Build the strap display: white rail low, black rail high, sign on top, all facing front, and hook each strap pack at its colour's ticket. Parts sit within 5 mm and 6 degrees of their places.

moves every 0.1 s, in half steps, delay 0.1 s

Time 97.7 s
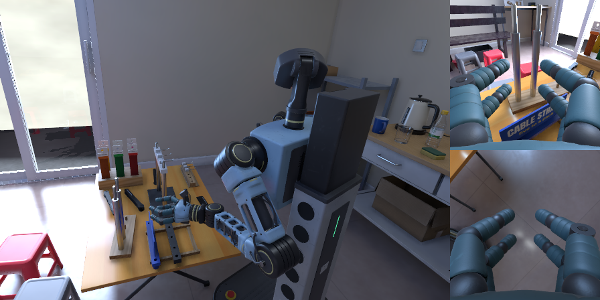C524 R562649600462590521547500588024t519480631i519520631m481520631r481480631e648591546 L446652454403507521521500598035t519526631i519474631m481474631r481526631e539631380

B498510471
B499506481
B500503491
hold
hold
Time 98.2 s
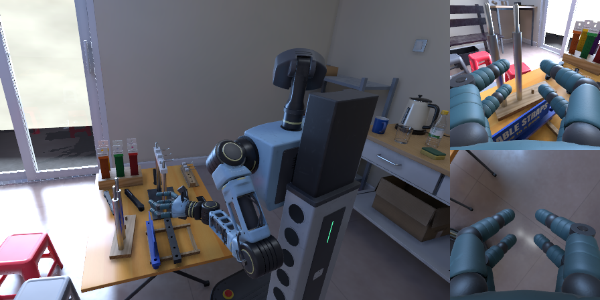C524 R571650597463590523553500585024t519480631i519520631m481520631r481480631e652591538 L445652460404507529529500596035t519526631i519474631m481474631r481526631e533631379

hold
L481510491498506494500
L457520483495512488500
L432534471491522481500
L415542462490530477500
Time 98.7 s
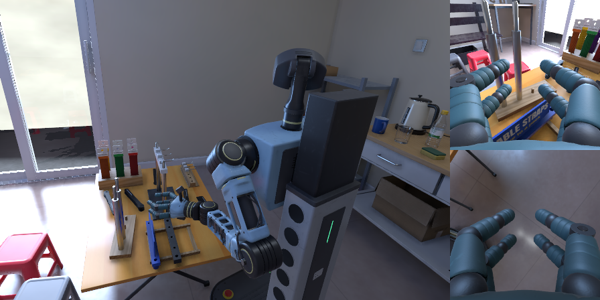C524 R571650597463590523553500585024t519480631i519520631m481520631r481480631e652591539 L442654459406510532532501595035t519526631i519474631m481474631r481526631e531631377

L409546451490538475500
L412544443492542477500
L424538438493544483500
L436532437497544490500
L450528440498542494500
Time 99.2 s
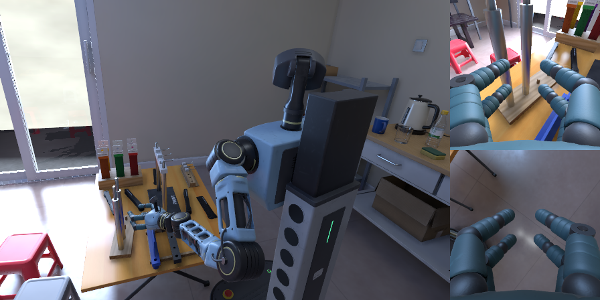C524 R571649597463590523553500585024t519480631i519520631m481520631r481480631e652591539 L426663451419525553555501583035t519526631i519474631m481474631r481526631e518624367

L460530447500540498500
L467536455504540502500
L470540466510544507500
L474544472515544509500
L478546474521544514500
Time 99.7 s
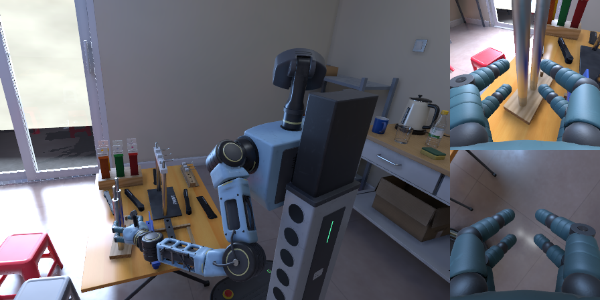C524 R571650597463590523553500585024t519480631i519520631m481520631r481480631e652591539 L418669443437523574576500565035t519525631i519474631m481474631r481526631e521636379

L482548475525542516500
L486550475527540516500
L490546475525536514500
L492538479521530512500
L495524486
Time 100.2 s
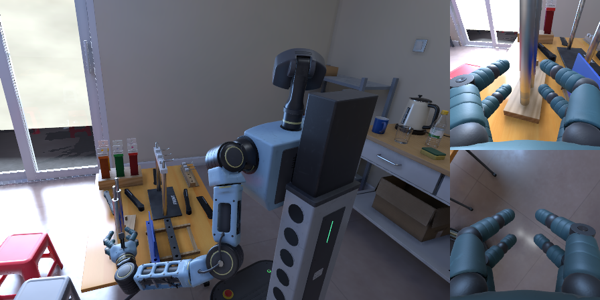C524 R571650597463590523553500585024t519480631i519520631m481520631r481480631e652591539 L416678438458505591591499542035t519525631i519474631m481474631r481526631e506644388

hold
L500504496
hold
hold
hold
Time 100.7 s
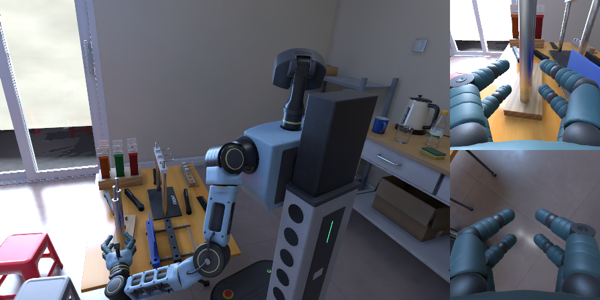C524 R571650597463590523553500585024t519480631i519520631m481520631r481480631e652591539 L415681437464500593593500536035t519525631i519474631m481474631r481526631e502644389

L495500516
L488500531
L482500549500502502500
L480500555
L478500557
L480500553
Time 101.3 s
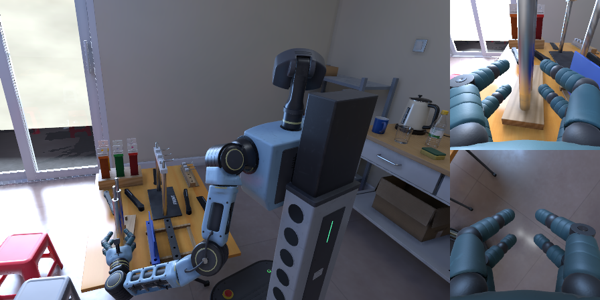C524 R571650597463590523553500585024t519480631i519520631m481520631r481480631e652591539 L413681444464500593593500536035t519525631i519474631m481474631r481526631e499646392

L485498539
hold
hold
L500500502
hold
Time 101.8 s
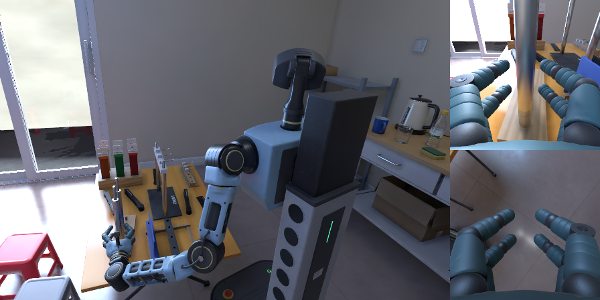C524 R571650597463590523553500585024t519480631i519520631m481520631r481480631e652591539 L410681450465500594594501535035t519525631i519474631m481474631r481526631e498646394

hold
Lt500495500i500505500m500505500r500494500
Lt500489500i500511500m500511500r500488500
Li500511500
Lt500497499i500505499m500505499r500495499
Lt500490496i500516494m500516494r500484494
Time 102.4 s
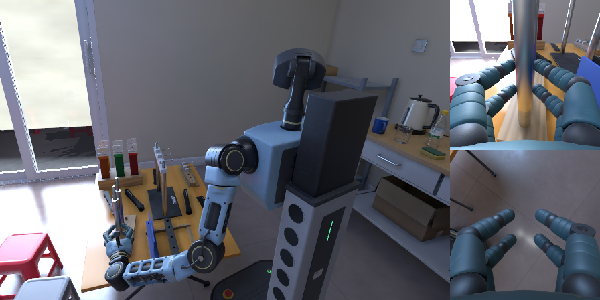C524 R571650597463590523553500585024t519480631i519520631m481520631r481480631e652591539 L410681450464500593593500536019t519517631i519482631m481482631r481517631e498646394

Lt500482491i500529485m500528486r500472485
L500496498t500477489i500534481m500533481r500466480
L500480498i500533481
L500458498t500479490e514490477
L502436500e520486467
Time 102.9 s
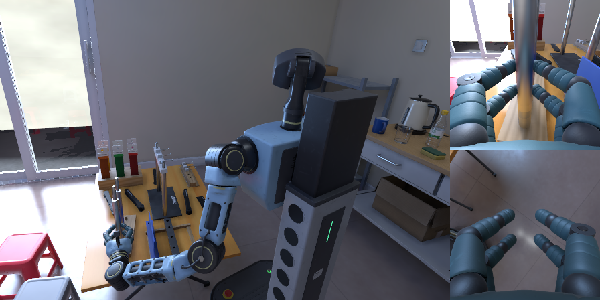C524 R571650597463590523553500585024t519480631i519520631m481520631r481480631e652591539 L410679450464500593593500536015t519515629i519484630m481484630r481515630e499646393

L504420502
L517408511502506500500
L530398524502512502500
L549394544504520502500
L560394561504526502500
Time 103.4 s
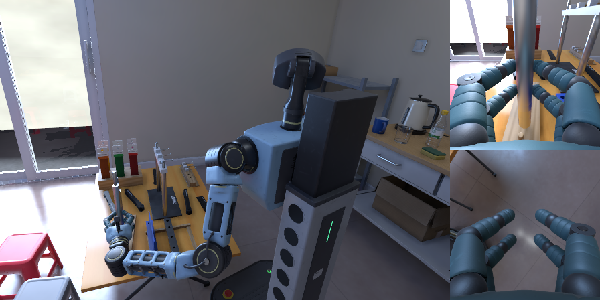C524 R571650597463590523553500585024t519480631i519520631m481520631r481480631e652591539 L413664452467500594594501533015t519515629i519484630m481484630r481515630e502643387

L565394571504530502500e500478468
L562392579504530502500e486478469
L554392584502530502500
L546390588502530502500
L533390593500530502500
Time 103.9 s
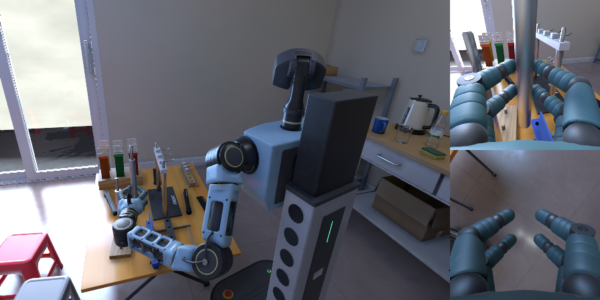C524 R571650597463590523553500585024t519480631i519520631m481520631r481480631e652591539 L425642468486499599599501514015t519515629i519484630m481484630r481515630e501638380

L523390596500530502500
L515390599500528500500
L509388599500526500500e383466515
L505386597500526498500
L501388592498524500500
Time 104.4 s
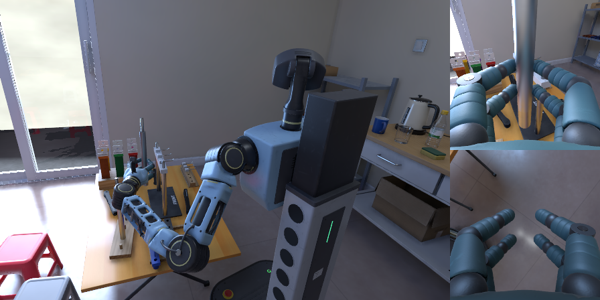C524 R571649597463590523553500585024t519480631i519520631m481520631r481480631e652591539 L429621487505499600600501495015t519515629i519484630m481484630r481515630e481633382

L498400582498520500500
L497416566498516500500
L497444542
L498468522500506500500
hold
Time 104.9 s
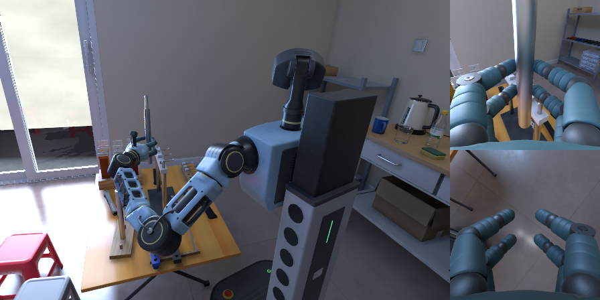C524 R571650597463590523553500585024t519480631i519520631m481520631r481480631e652591538 L429607500516501599599501484015t519515629i519484630m481484630r481515630e466626387

hold
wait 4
L500496498
hold
L502496498
hold
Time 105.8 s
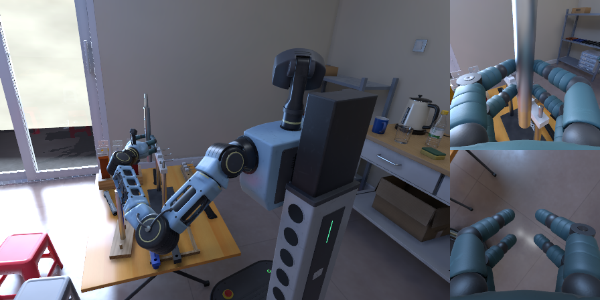C524 R571650597463590523553500585024t519480631i519520631m481520631r481480631e652591538 L429606500516500599599501484015t519515629i519484630m481484630r481515630e465626388

hold
hold
L515500513
L530504526
L545506539
L551508544e494496504
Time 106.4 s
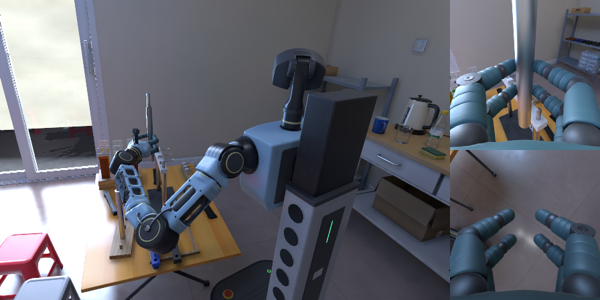C524 R571649597464590523553500585024t519480631i519520631m481520631r481480631e652591538 L431606502516500599599501484015t519515629i519484630m481484630r481515630e465626388

L553508544e490494503
L549508542e490492505
L536506529e492494505
hold
L510504505t500480491i500533480m500533480
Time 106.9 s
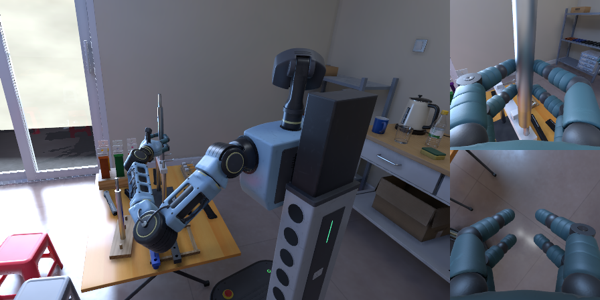C524 R571650597463590523553500585024t519480631i519520631m481520631r481480631e652591538 L440608511516500599599501484015t519515629i519484630m481484630r481515630e463625389

L504508500
L502512500
L502516498
L500514498
hold
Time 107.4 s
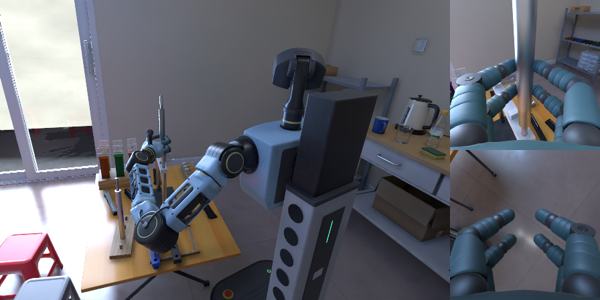C524 R571650597463590523553500585024t519480631i519520631m481520631r481480631e652591538 L440610511516500599599501484015t519515629i519484630m481484630r481515630e464626389

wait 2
L502498498
hold
L502500498
L500514500
L500528500498500500500
L500540500
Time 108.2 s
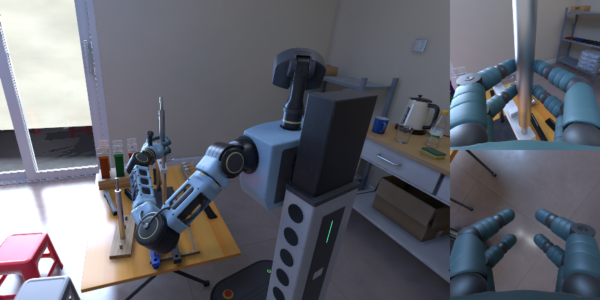C524 R571650597463590523553500585024t519480631i519520631m481520631r481480631e652591538 L440612511516500599599501484015t519515629i519484630m481484630r481515630e465628390

L502540500496500500500
L502530500
hold
hold
L500502498
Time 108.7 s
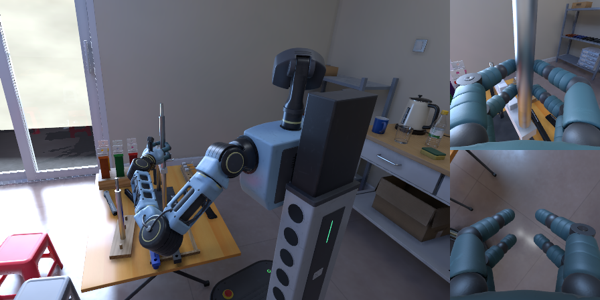C524 R571650597463590523553500585024t519480631i519520631m481520631r481480631e652590538 L440618511516502599599500484015t519515629i519484630m481484630r481515630e467629390

hold
hold
Lt500485494i500526487m500526487r500475487
Lt500495499i500509497m500509497r500491497
Lt500501500i500499500m500499500r500501500
Lt500503500i500497500m500497500r500503500
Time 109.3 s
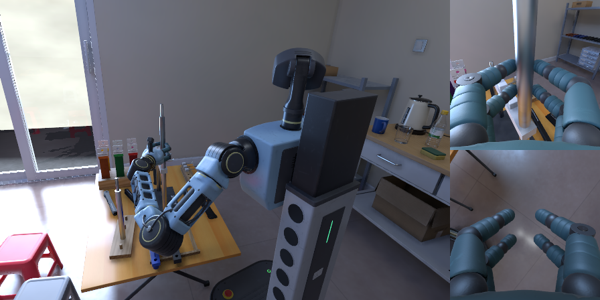C524 R571650597463590523553500585024t519480631i519520631m481520631r481480631e652591538 L440618511516502599599500484017t519516630i519483630m481483630r481516630e467629390

Lt500505500i500495500m500495500r500505500
Lt500508500i500492500m500492500r500508500
hold
Lt500504501
L500500496t500502501
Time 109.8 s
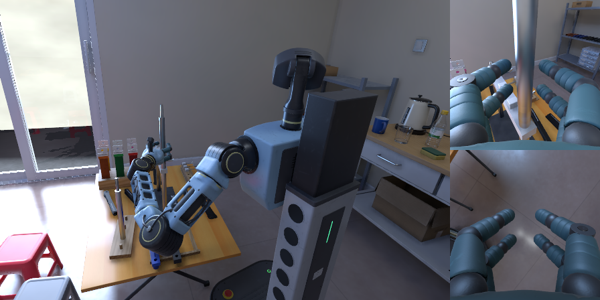C524 R571650597463590523553500585024t519480631i519520631m481520631r481480631e652591539 L440618511516502599599500484034t519525630i519474631m481475630r481525631e467629390

L497498480m500499501
L495498458
L491500435
L488508421500498500500
L483528410502494500500
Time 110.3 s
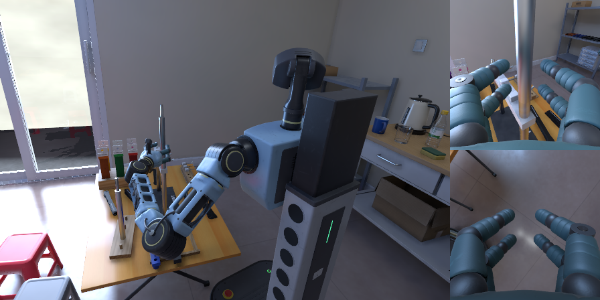C524 R571650597463590523553500585024t519480631i519520631m481520631r481480631e652591538 L439619504516502599599500484036t519526631i519474631m481474631r481526631e471630386

L477552406502488500500
L473578404502482500500e591528469
L471596406502478500500e594528477
L471608408502476500500e593528487
L471612410502474500500e588528497
